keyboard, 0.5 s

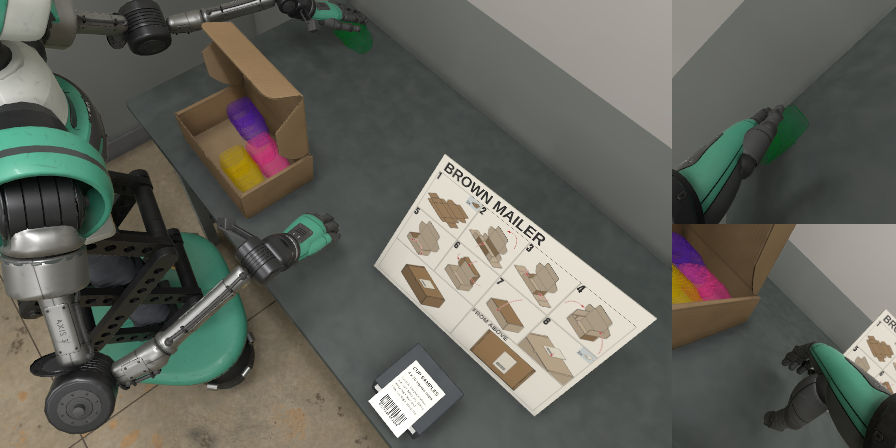R -39 895 451, 10 98 14, 60 -17 78, 74, tips 15 3 125, 21 91 125, 4 91 125, -13 92 121, -28 93 108. L 12 939 1098, 12 99 7, -85 14 -50, 30, tips 55 -104 74, 27 -144 96, 4 -153 103, -18 -145 97, -40 -123 85. Base. Camera 1794, 2 87 49, 100 -2 0

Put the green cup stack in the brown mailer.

L> a44 s6 middle 0 0 -1
